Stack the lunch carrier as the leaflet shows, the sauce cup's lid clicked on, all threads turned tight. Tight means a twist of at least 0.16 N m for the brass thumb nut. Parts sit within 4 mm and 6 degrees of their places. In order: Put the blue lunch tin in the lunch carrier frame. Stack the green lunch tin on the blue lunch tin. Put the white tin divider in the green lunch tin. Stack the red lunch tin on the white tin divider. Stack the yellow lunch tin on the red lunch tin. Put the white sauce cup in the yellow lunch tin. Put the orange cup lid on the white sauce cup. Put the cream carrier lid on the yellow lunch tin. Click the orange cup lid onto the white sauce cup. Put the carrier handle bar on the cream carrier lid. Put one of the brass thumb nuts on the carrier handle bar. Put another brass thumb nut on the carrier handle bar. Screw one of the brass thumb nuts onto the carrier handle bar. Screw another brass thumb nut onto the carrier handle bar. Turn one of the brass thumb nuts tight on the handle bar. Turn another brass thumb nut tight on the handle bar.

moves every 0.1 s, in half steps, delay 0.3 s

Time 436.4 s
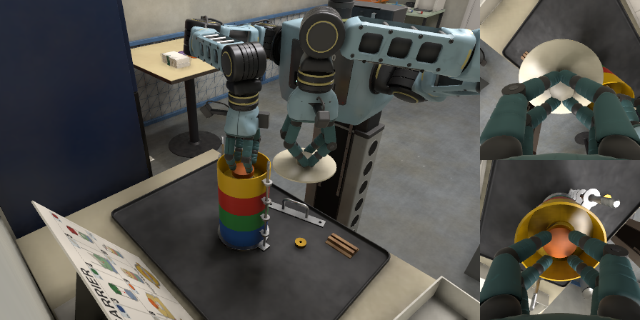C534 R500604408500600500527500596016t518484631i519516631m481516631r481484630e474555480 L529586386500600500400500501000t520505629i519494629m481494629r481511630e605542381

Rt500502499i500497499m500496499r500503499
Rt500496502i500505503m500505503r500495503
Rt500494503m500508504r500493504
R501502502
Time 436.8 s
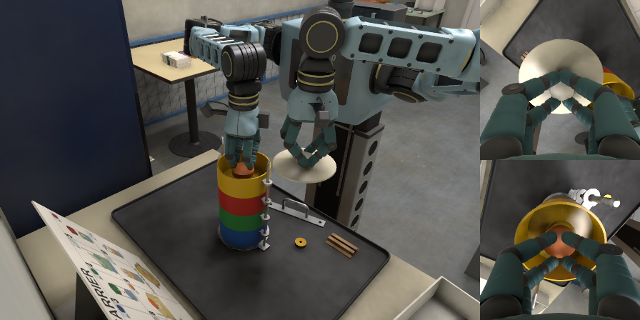C534 R500604408500600500527500596000t518491628i519506627m481506627r481493627e474555480 L529586386500600500400500501000t520505629i519494629m481494629r481511630e605542381

R501506502
R501512502i500501500
R501518504
R499520504
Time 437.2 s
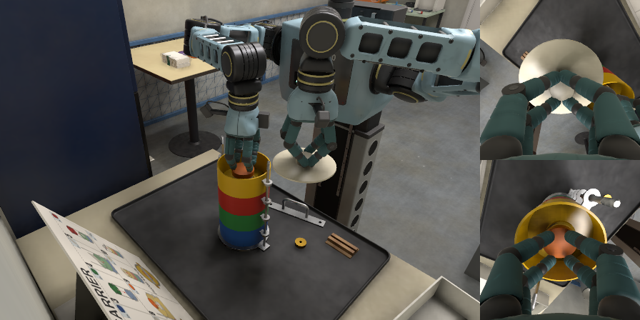C534 R500604408500600500527500596012t518486631i519514631m481514631r481486631e474555480 L529586386500600500400500501000t520505629i519494629m481494629r481511630e605542381

R499524504
R499528503
R499532503
hold
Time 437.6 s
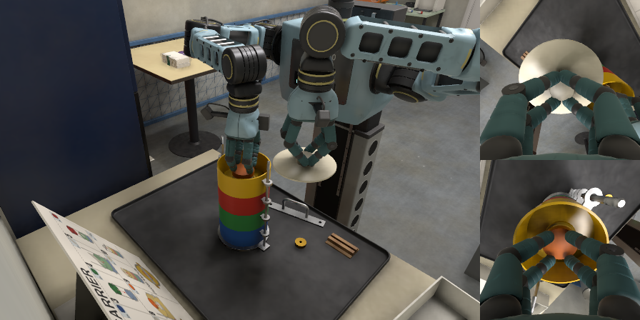C534 R500605408500600499527501596012t518485631i519514631m481513631r481486631e473556480 L529586386500600500400500501000t520505629i519494629m481494629r481511630e604542381

Ri500501501m500502501
Rt500501500i500500501m500500501r500501500
Rt500506498i500492497m500492497r500510497
Rt500511496i500484493m500483493r500518493
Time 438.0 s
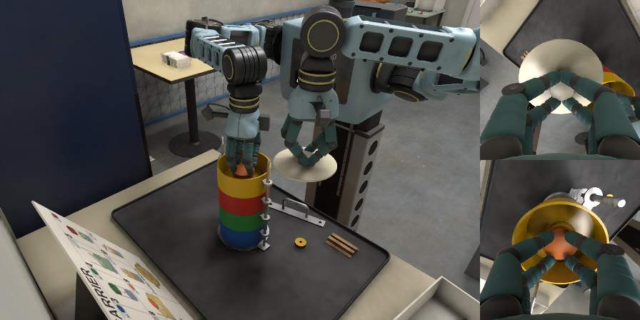C534 R500605408500600499527501596012t518485631i519514630m481513630r481486631e473556480 L529586387500600500400500501000t520505629i519494629m481494629r481511630e604542381

Rt500515493i500478489m500477489r500523488
Rm500483491r500518491
Rt500506498i500491496m500489495r500512495
Rt500503500i500495498m500493497r500508497
R500524506i500496499m500495498r500507498
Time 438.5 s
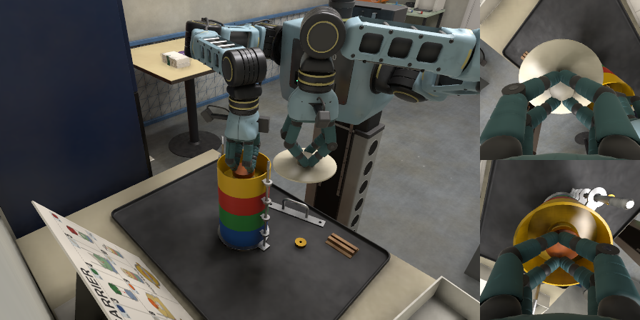C534 R500606407500600499527501596000t518492627i519503626m481505627r481494627e473556480 L529586386500600500400500501000t520505629i519494629m481494629r481511630e604542381

Rt500502501i500497499m500496499r500506499
R500526506t500501501i500498500m500497500r500504499
R500518506t500500501i500499500m500498500r500503500
R500506506i500501501m500500501r500502501
R498494507t500499502i500503501m500502501r500500501
